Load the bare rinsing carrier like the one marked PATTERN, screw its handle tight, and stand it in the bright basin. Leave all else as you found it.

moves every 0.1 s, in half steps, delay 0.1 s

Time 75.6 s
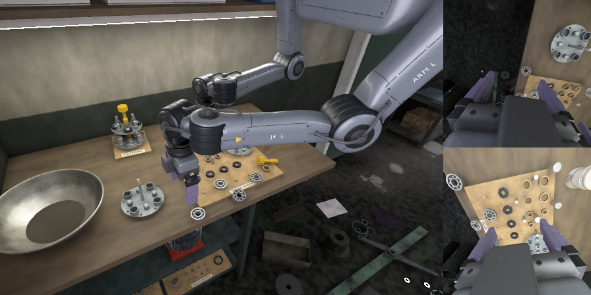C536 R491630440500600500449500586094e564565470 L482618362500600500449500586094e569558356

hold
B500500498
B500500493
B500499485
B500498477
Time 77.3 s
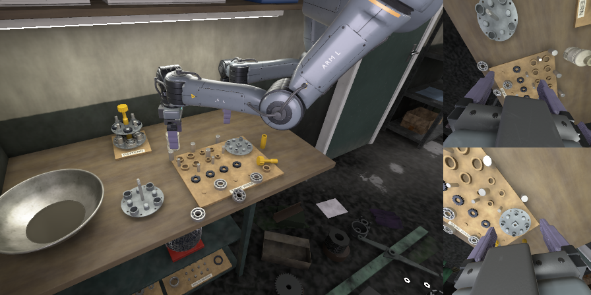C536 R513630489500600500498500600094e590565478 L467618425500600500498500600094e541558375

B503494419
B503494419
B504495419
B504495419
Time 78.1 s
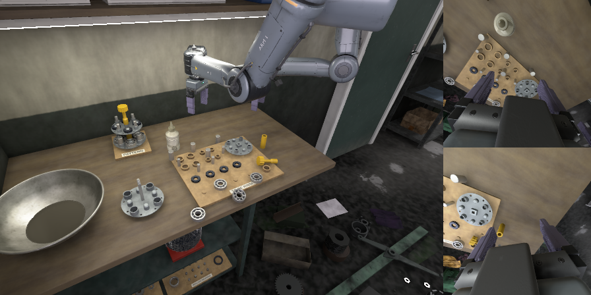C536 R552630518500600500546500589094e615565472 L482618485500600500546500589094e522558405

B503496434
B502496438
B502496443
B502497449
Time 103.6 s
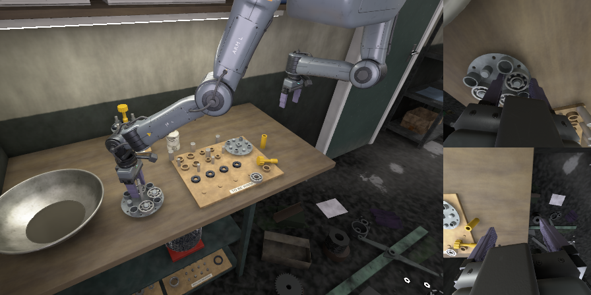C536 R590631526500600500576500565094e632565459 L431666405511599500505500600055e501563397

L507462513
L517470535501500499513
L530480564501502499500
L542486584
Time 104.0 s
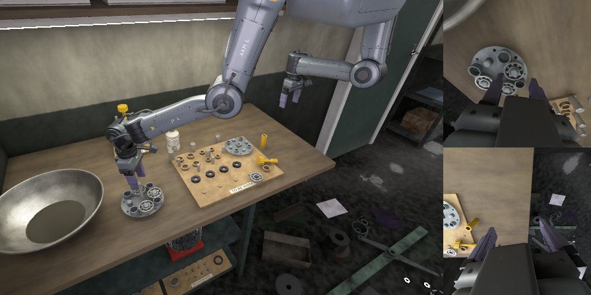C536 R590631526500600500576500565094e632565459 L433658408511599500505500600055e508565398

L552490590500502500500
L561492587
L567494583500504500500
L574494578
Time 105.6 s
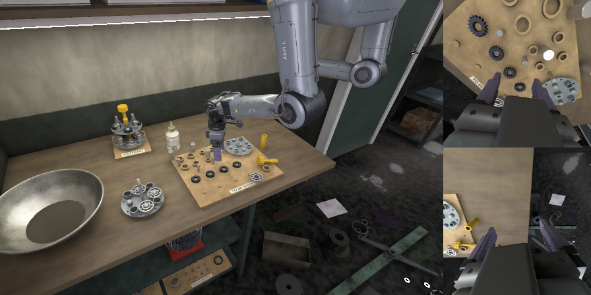C536 R590631526500600500576500565094e632565459 L508653446510599499514500599068e554562382

L599502456
L593502453500502500500
L595504452e531464444
L581508458500502500500e524468454
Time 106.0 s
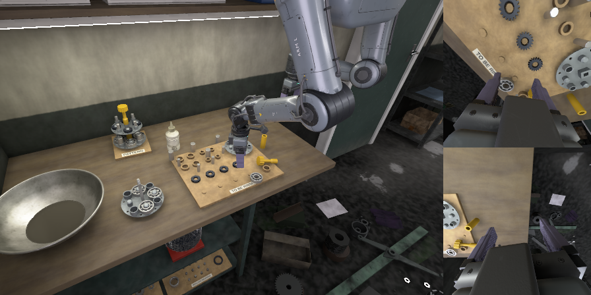C536 R590631526500600500576500565094e632565459 L531653437510599498515500599068e563555369

L557512466e519478474
L532520481e515488492
L515536492e509502511
L503534500e503506517
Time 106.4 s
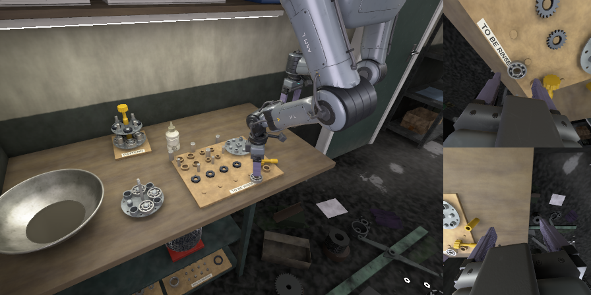C536 R590631526500600500576500565094e632565459 L544656429510599498516500599068e567550363

L499516501e500504508
hold
hold
hold
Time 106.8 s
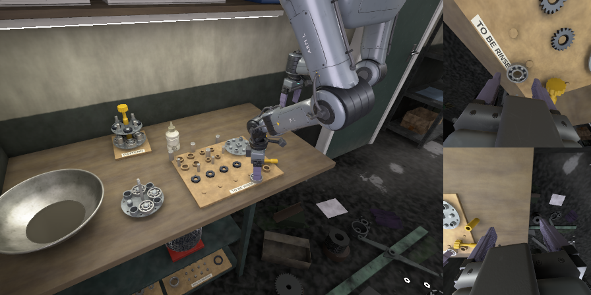C536 R590631526500600500576500565094e632565459 L545661429510599498516500599068e567551365

L497516500
L497532500
L499534501501500499500
L500526500
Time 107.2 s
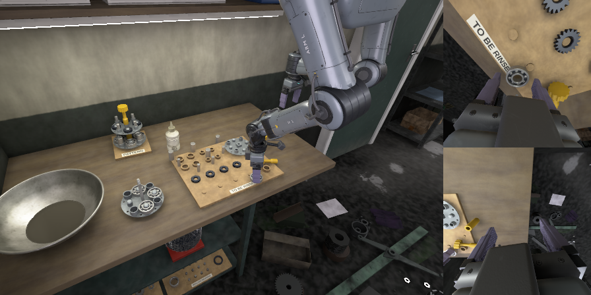C536 R590630526500600500576500565094e632565459 L544665429511599498516500599068e567552367

L501514499
hold
hold
L500500500500500500460
L500500500500500500460
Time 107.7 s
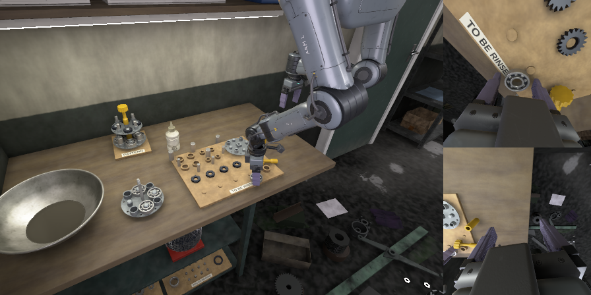C536 R590630526500600500576500565094e632565459 L545668429511599499516500599068e567553369

L500500500500500500460
hold
L500500500500500500460
L500500500500500500490
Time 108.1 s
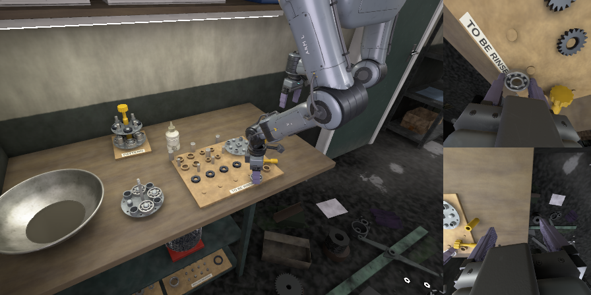C536 R590630526500600500576500565094e632565459 L545668429511599499516500599052e567553369

L500496500500500500490
L497478500500500500490
L494456500
L479434502500502500500
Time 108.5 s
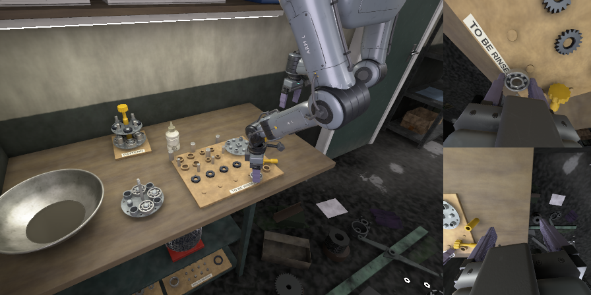C536 R590630526500600500576500565094e632565459 L544665429511599499516499599051e567552368

L458420507
L437422512500502500500
L423432512
L411442512500502500500
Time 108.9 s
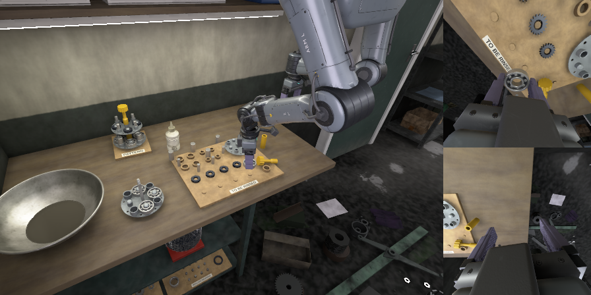C536 R590631526500600500576500565094e632565459 L533648431511599499517499599051e565551362

L405450510
L403458507499502501500
L400464504
L398468500500502500500
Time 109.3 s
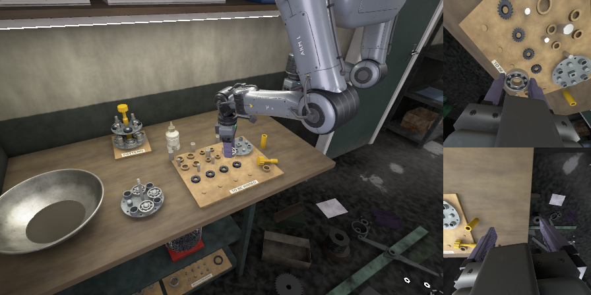C536 R590630526500600500576500565094e632565459 L512637432511599498519500598051e561554366

L397472496
L395476492500502500500
L395478486499502501500
L398482480499502501500
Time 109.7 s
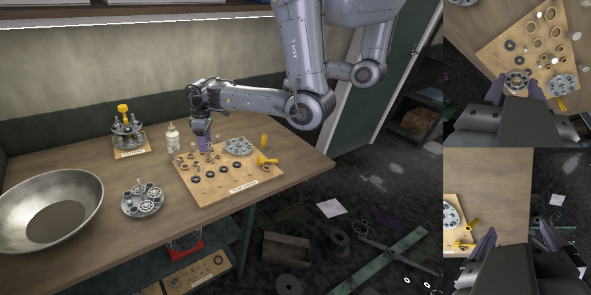C536 R590630526500600500576500565094e632565459 L489632431511599498520499598051e557560379

L397486475
L400490469500502500500
L400494463
L402498455499502501500
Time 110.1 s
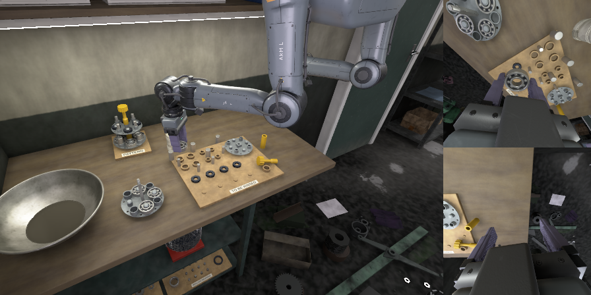C536 R590630526500600500576500565094e632565459 L467629425511599498521499598051e545565389

L407500448499504501500
L413504440
L416510435
L422516429499502501500
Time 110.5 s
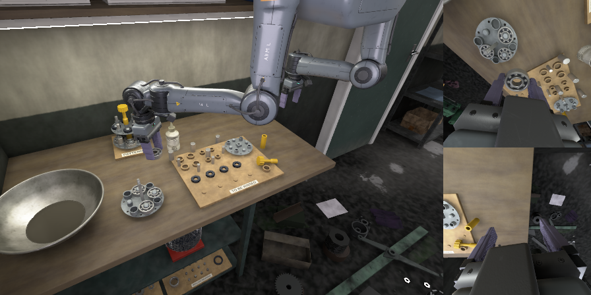C536 R590630526500600500576500565094e632565459 L447630412511599498523499597051e531567395

L428522424
L437534424500502500500
L447544428
L463554446500502503500
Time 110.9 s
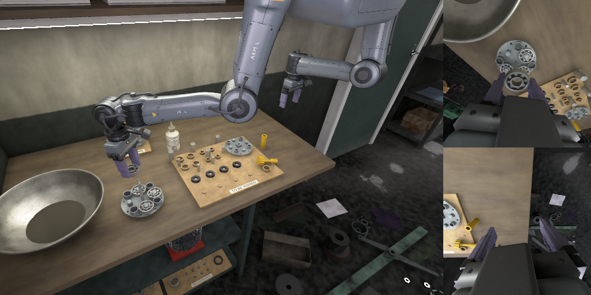C536 R590630526500600500576500565094e632565459 L431637396512599498525499597051e516567395

L479562464
L492566485
L498564496
L500558500
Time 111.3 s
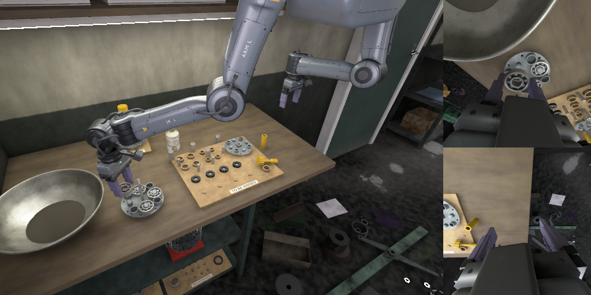C536 R590630526500600500576500565094e632565459 L427651389510599498526499597051e507565394

L500548500
L499526501500500500500
L500508500
hold
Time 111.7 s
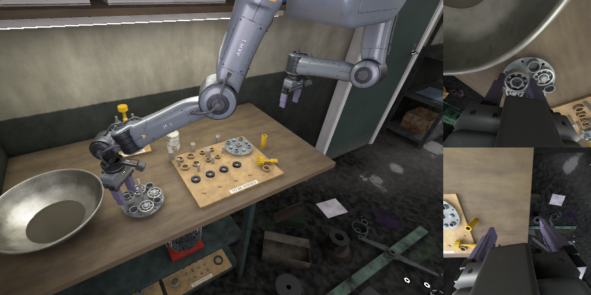C536 R590630526500600500576500565094e632565459 L427659389511599498526499597051e502564394

hold
L503506503499500499500
L506514503
L503518503
L501520501
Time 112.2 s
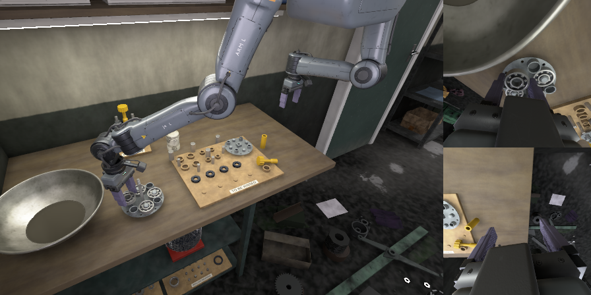C536 R590630526500600500576500565094e632565459 L428661389511599497526500597051e502563393

L499520501
L500518500
L500514500
L500510500
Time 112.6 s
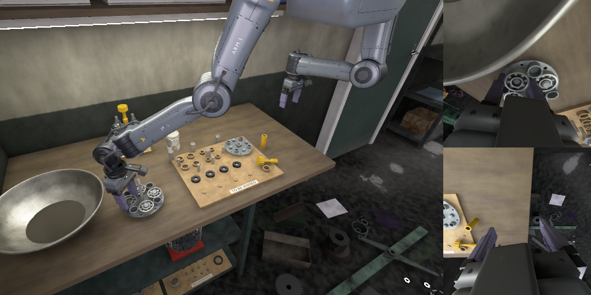C536 R590630526500600500576500565094e632565459 L428666389511599497526500597051e498562394

L500506500
L500502500
hold
hold
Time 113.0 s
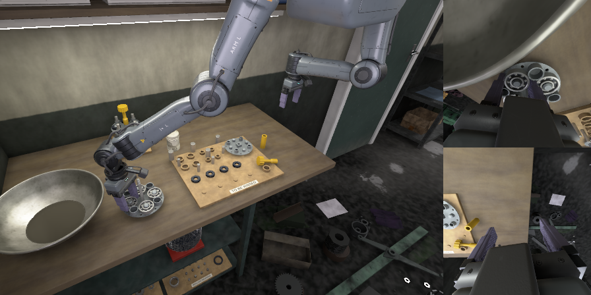C536 R590630526500600500576500565094e632565459 L428667389511599497526500597051e497562394

L500500500500500500510
L500500500500500500504
hold
hold
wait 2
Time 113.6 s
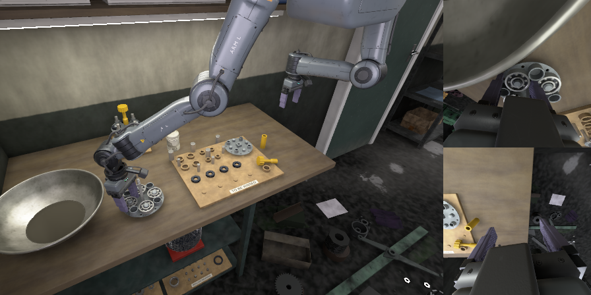C536 R590631526500600500576500565094e632565459 L428667389511599497526500597055e497562394

L500492503
L500476503
L495466520
L492466550501502501500
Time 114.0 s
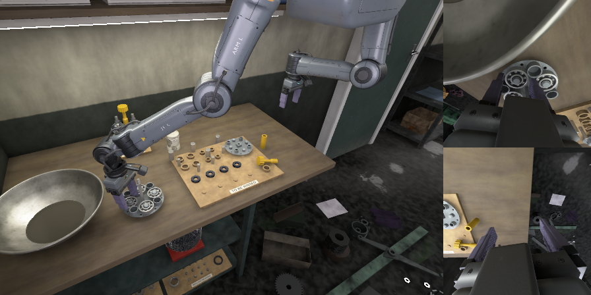C536 R590631526500600500576500565094e632565459 L428664390511599497526500597055e499563394

L490470578502504504484
L494474596
L500478605500502503500
L506480607502504504500
